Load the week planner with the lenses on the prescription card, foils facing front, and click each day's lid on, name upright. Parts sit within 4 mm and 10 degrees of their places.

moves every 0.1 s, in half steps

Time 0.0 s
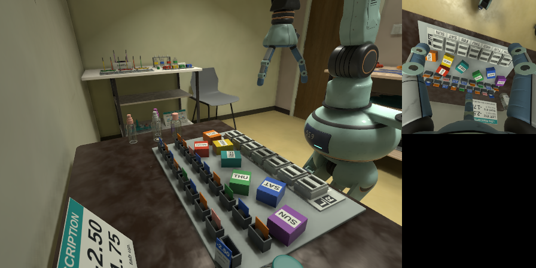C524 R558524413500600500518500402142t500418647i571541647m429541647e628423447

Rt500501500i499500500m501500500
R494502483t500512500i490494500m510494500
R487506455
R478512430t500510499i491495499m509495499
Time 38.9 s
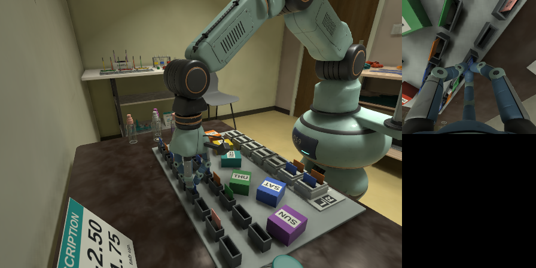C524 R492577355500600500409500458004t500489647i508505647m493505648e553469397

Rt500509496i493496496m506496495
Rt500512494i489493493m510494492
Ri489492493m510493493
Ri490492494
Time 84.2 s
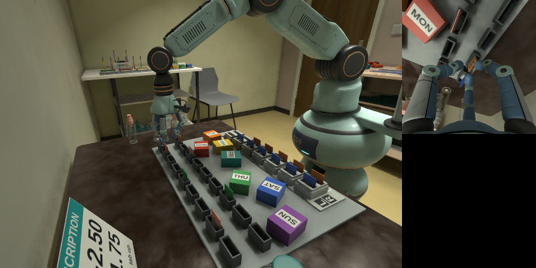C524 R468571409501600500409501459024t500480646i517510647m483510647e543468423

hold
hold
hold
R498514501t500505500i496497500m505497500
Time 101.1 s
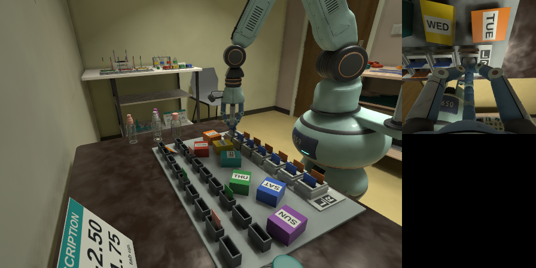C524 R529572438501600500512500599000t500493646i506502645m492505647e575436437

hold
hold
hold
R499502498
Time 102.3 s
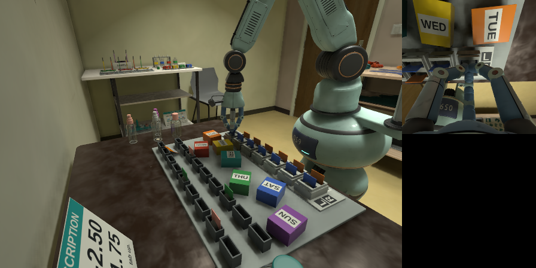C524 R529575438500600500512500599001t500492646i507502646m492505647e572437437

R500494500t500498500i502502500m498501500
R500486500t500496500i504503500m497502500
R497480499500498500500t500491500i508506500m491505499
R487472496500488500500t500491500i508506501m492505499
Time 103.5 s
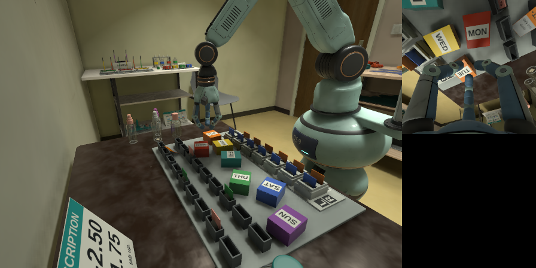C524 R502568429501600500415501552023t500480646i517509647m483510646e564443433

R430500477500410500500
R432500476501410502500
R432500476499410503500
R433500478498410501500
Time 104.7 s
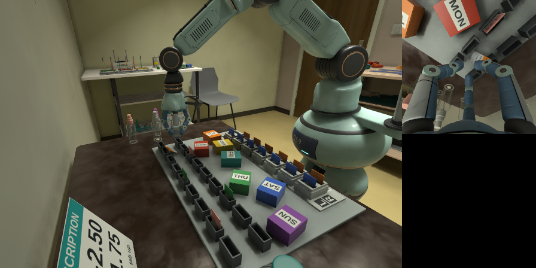C524 R476571420500600500420500440023t500480646i517509647m483510646e548460429

Rt500486501i492495501m508495501
Rt500479502
Rt500475503i492495499m509495500
Rt500474500
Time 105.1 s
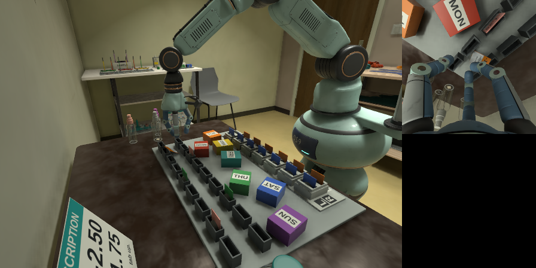C524 R476571420500600500420500440027t500456649i509505647m491505647e548460429

Rt500476498
hold
Ri499500500
hold
hold
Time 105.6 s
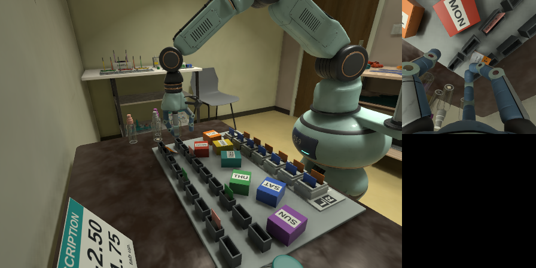C524 R476571420500600500420500440038t500437647i508504647m492504647e548460429

hold
R500524500
R499548498
R497554499
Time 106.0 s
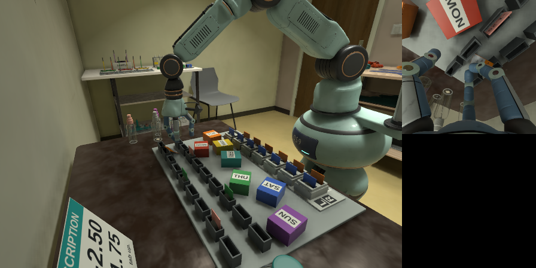C524 R476577419500600500420500440038t500437647i507504647m492504647e546463428

R498546501
R500534500
R502524499
R500514500
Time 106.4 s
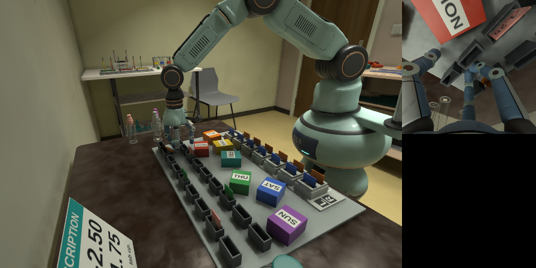C524 R476584419500600500420500440038t500437647i507504647m492504647e543467428

R500510500
R500508500
R500506500
hold
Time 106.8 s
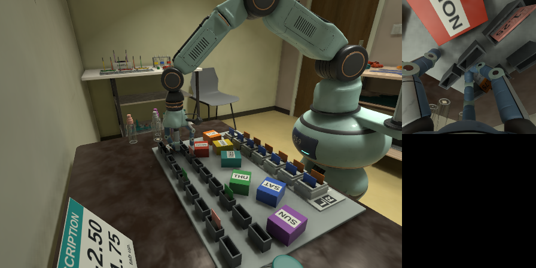C524 R476586419500600500420500440038t500437647i507504647m492504647e543468428

hold
hold
R499500498
R496500496
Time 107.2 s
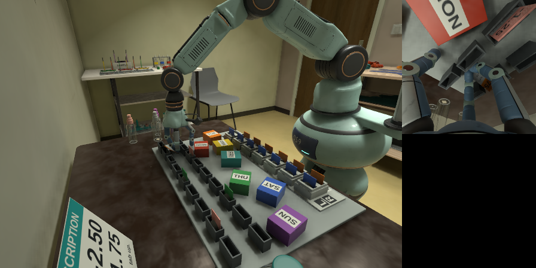C524 R476586419500600500420500440038t500437647i507504647m492504647e543468428

R495500494
R494500492
R493500490
R491500491
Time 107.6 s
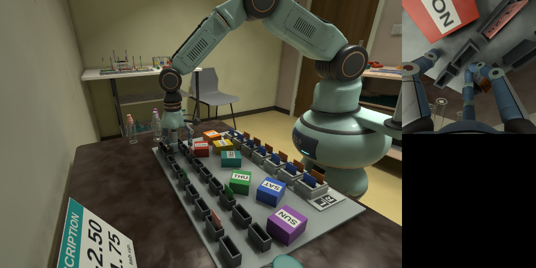C524 R474586417500600500420500440038t500437647i507504647m492504647e542469427

R492500493
R494500492
R494500492
R494500492m502501500
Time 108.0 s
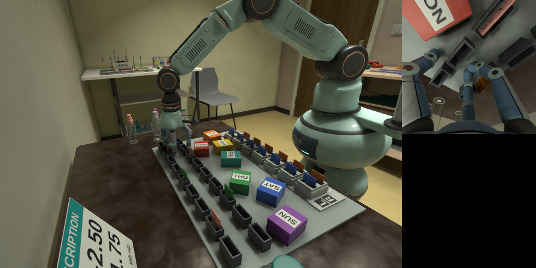C524 R473586416500600500420500440037t500437647i507502646m493501646e542471426

R494502492i499504501m502504500
R495502494i499506501m502507501
R500500500500500500500i498509502m502511501
Ri498512502m503515501
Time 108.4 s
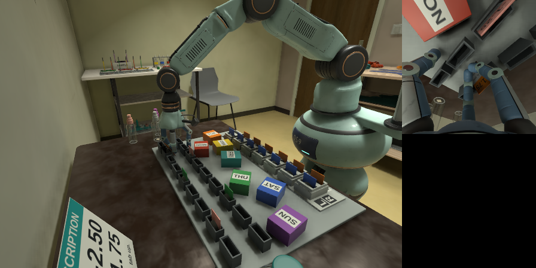C524 R473585416500600500420500440036t500437647i507503647m493502646e542471426

R497502499i498512502m502516501
hold
hold
hold
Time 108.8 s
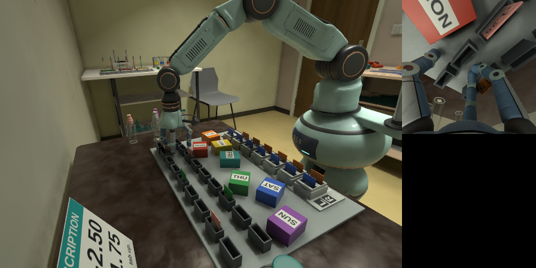C524 R473585416500600500420500440043t500437647i507510649m494511647e542471426

Ri500491497m498490500
Ri500485495m498484499
Ri500485494m498484498
Ri499498499m501498499
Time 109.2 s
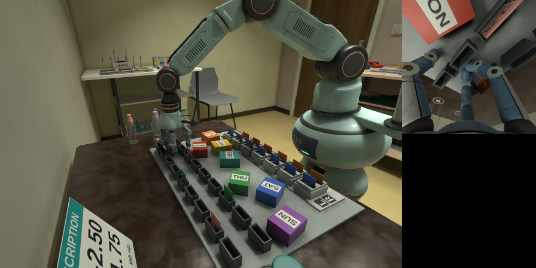C524 R473586416500600500420500440038t500437647i508496644m491496646e541471426

R504496504i499505502m501505500
R507492505i500507503m501507501
R507484505
R504476504
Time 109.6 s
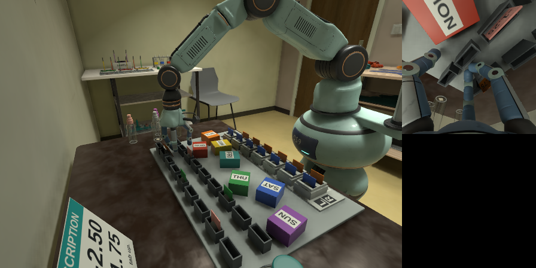C524 R474583417500600500420500440037t500437647i507503647m492503647e542469427

R504464503
R500454500
R486450489
R471456479499498498500
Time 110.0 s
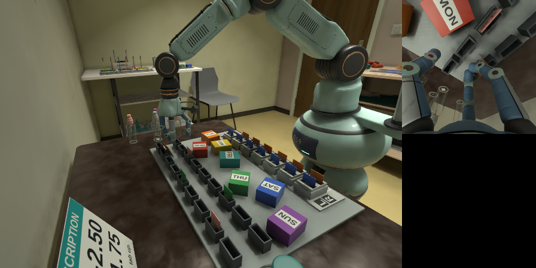C524 R472573416500600500420500440038t500437647i508504647m492503647e545465427

R459478467499496498500
R455500464500496500500
R471504479
R492502493
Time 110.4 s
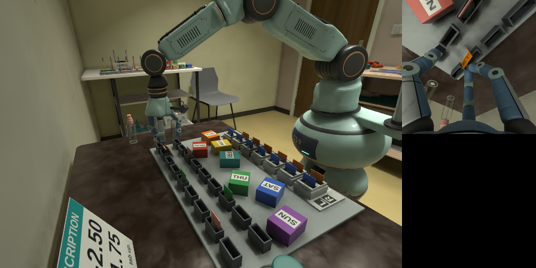C524 R465572410501600500421501438038t500437647i508504647m492503647e542471424

hold
hold
Rt500517500i508505500m492505500
Rt500527501
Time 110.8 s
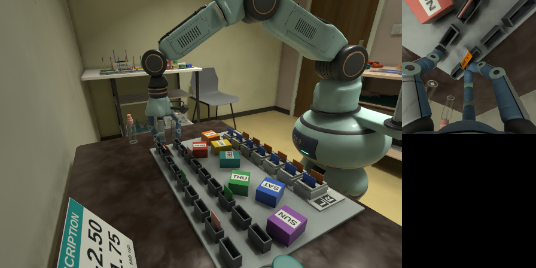C524 R465572410501600500421500438036t500446647i511506647m489505647e542471424

Ri508505499m492505499
Rt500520500i506504500m494504500
Rt500519499
hold
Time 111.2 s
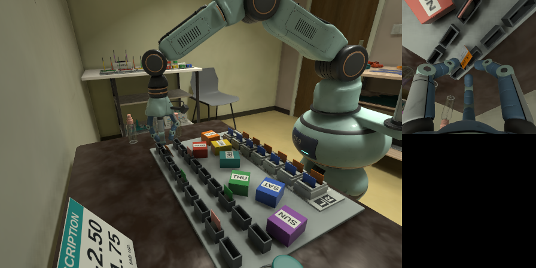C524 R465572410500600500421500438028t500474647i518510646m482510647e542471424

hold
hold
hold
R500512500t500505500i496498500m505498500
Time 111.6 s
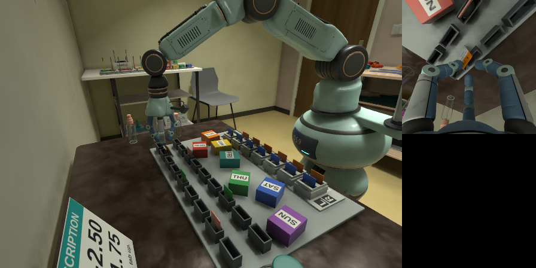C524 R465572410500600500421500438026t500479647i518510647m482510647e542471424

R501524497502502499500
R502524499t500505500i496498500m505497500
R503520501t500505500i495497500m505497500
R504512504t500505500m505497500
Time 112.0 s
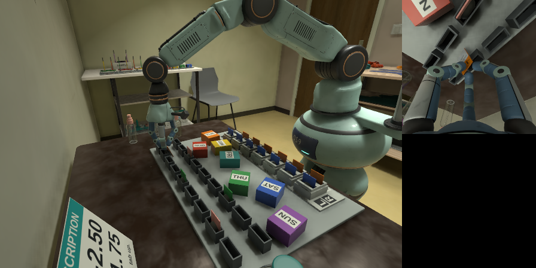C524 R466577410501600501421501439013t500486647i513507647m488507647e540473423

R504504504t500505500i495497500m505497500
R504498503t500505500i495497500m505497500
R504498503t500501500i495497500m505497500
Ri495497499m506496499
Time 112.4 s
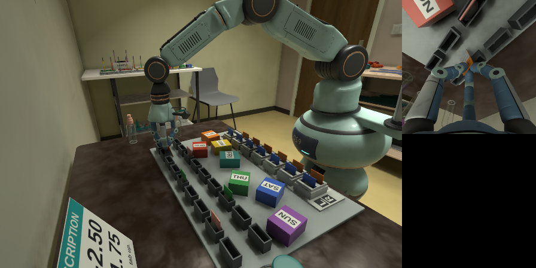C524 R466577411501600501421501439004t500489647i508505648m493505648e541473424

Rt500503499i497498499m503498498
Rt500507497i494496496m507496495
Rt500511495i489494493m511493492
Rt500512494i487493491m513492491
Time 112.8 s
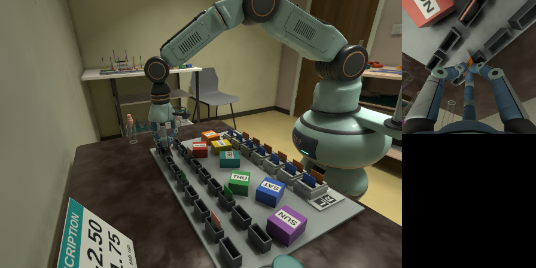C524 R467577411501600501421501439001t500490647i507504647m494504647e541473424

Ri488493492
R499494498
R499464498
R504432503
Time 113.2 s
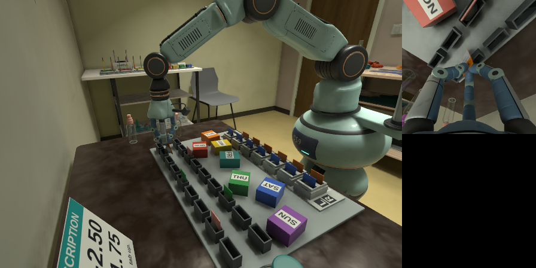C524 R467572411501600501421501439000t500491647i506504646m494504646e542471424

R526422512501502502500
R554432522500504500500
R575458534500506500500
R590486540500508500500
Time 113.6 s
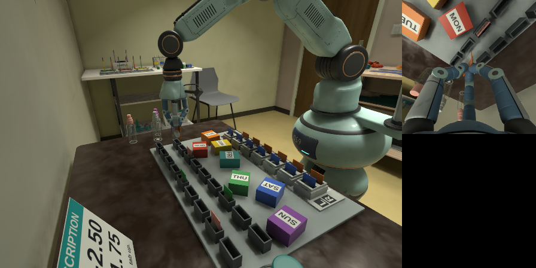C524 R479560416500600501419500442000t500491647i506504646m495504646e552456427

R596500544499510498500
R596500544499510498500
R598500543501508497500
R597500541501508497500
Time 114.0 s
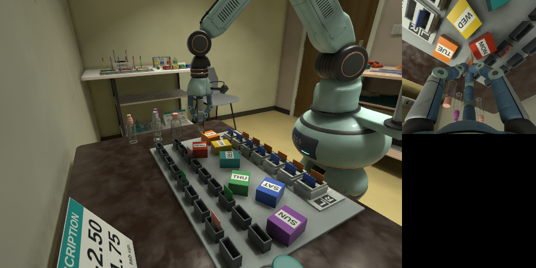C524 R501560426500600500415500448000t500491647i506504646m495504646e565442432

R595500542502510499500
R596500544500510500500
R596500544499508498500
R593500543501508497500
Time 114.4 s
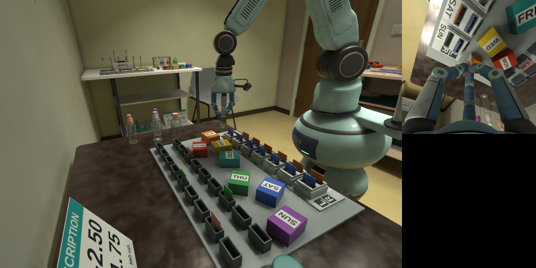C524 R519560434500600500412500453000t500491647i506504646m495504646e578433436

R581508536502508499500
R563516527
R534514514501502497500
R511506504
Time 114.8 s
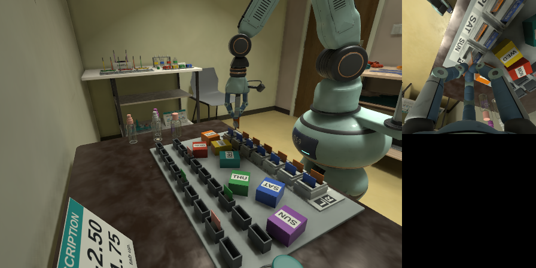C524 R533563441500600500410500457000t500491647i506504646m495504646e585430437

hold
R500500500500500500500
hold
R500502500
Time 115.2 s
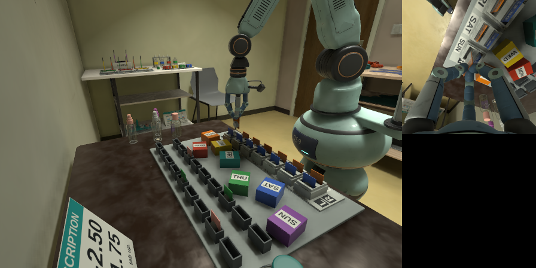C524 R533563441500600500410500457000t500491647i506504646m495504646e585430437

R500516500499504503500
R503530501500508504500
R503534501502506504500
R500532500
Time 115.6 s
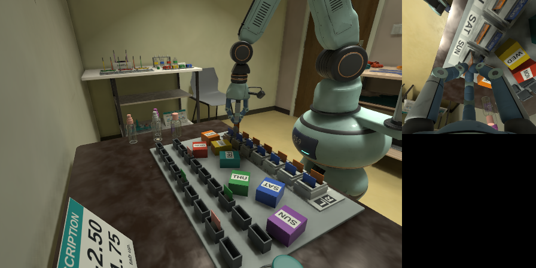C524 R534569441498600501408498460000t500491647i506504646m495504646e581432437

R500536500
R500538500
R501526502
hold
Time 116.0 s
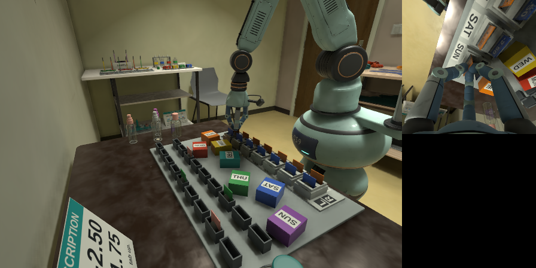C524 R534575441498600501408499460000t500491647i506504646m495504646e575435438

R500500500
hold
Rt500508496i491495495m509494494
R500502500t500503498i497498498m503498498
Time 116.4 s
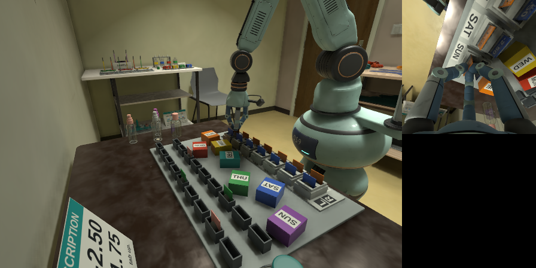C524 R534575441498600501408498460000t500490647i506504646m494504646e575435438

Rt500499500i501501500m499501500
R502500499t500497500i503502500m497502500
R502494499t500495500i504502500m496502500
R500486500t500489499i509505500m490505500
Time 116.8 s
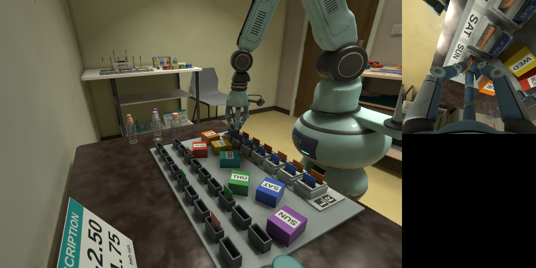C524 R534574441498600501408498460009t500486647i510506646m491506646e575435438

R496480497498498501500t500493499i508504500
R483472484499486503500t500496500
R465466466501472506500m497501500
R444478447503452510500
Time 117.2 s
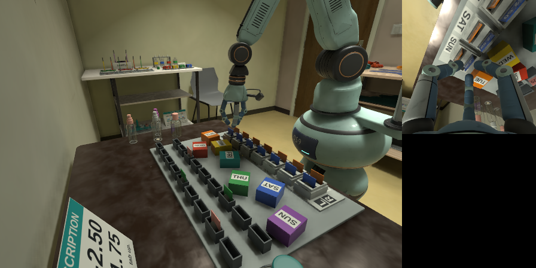C524 R528568436494600500416495446024t500479647i517510646m483510646e579433436

R431492434505434511500t500501500
R423500427506424513500
R423500427507424514500
R426500428509426513500
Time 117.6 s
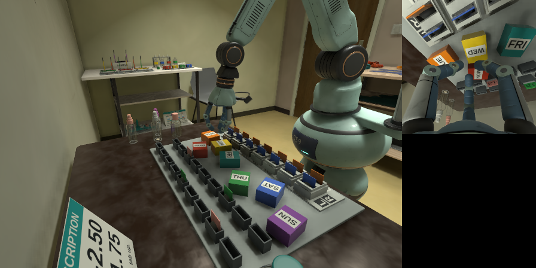C524 R514568422486599500452494413023t500480647i517510646m483510646e574436430

R427500429512428514500
R432504436512434514500
R444508447510446511500
R467506470505470506500
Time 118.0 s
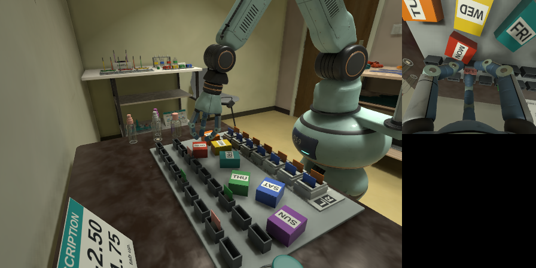C524 R499569408478597500500500400023t500480647i517510646m483510646e567442424

hold
R500498500499500503500
hold
hold
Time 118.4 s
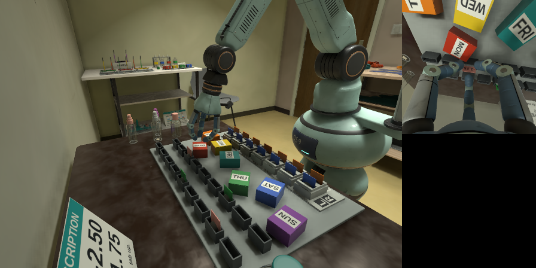C524 R498569406476597499504500400023t500480647i517510646m483510646e567442423

Rt500488500
Rt500480501
Rt500472503
Rt500472501
